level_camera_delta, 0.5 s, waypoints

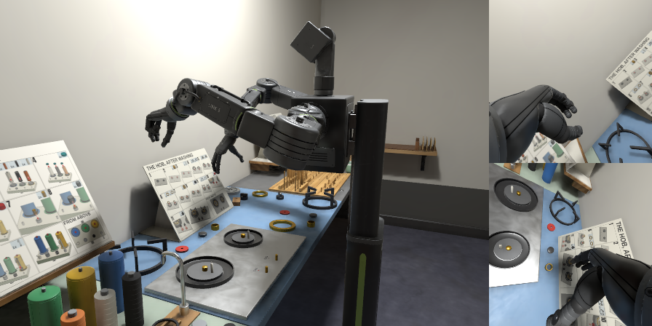R -57 307 1360, 25 95 21, -88 31 -37, 81, tips 13 -14 101, 18 91 103, 4 92 104, -11 94 101, -23 89 85. L -237 155 1014, -28 94 20, 76 35 -55, 22, tips 13 -22 104, 20 -56 105, 5 -56 105, -8 -34 55, -18 -33 50. Base. Camera 555, 0 21 98, 100 0 0

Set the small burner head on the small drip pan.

R550487698493526511500t500499500i500501499m500501500r500500500l499503498 L500500500500500500501t500500500m500500499r500500500l500500500 B500500500
